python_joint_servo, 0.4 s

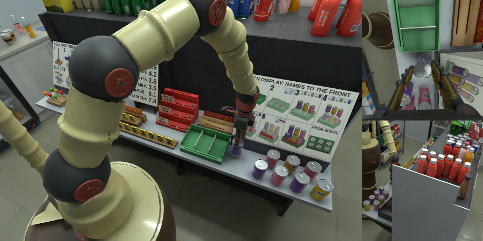R joints 6 34 32 84 0 30 65, 627 -63 966, 1 0 -100, 95 32 1, 50. Torso joints 412. Base. Camera 39 -335 1702, 48 54 -69, 70 -71 -6
arm.servo_j([0.107, 0.589, 0.562, 1.460, 0.004, 0.520, 1.137])
arm.gripper.move(0.050)
torso.move(0.412)
base.move(0.000, 0.000, 0.000)

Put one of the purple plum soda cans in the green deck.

arm.servo_j([0.053, 0.474, 0.540, 1.528, -0.006, 0.590, 1.039])
arm.gripper.move(0.045)
